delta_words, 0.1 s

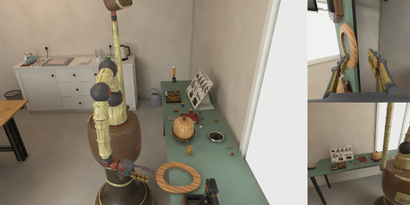R -64 1060 997, 88 47 0, -47 88 1, 62. Base. Camera 1083, -1 48 88, 100 3 0

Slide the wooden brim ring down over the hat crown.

R right 3 down 1 tipright 3 B500500500
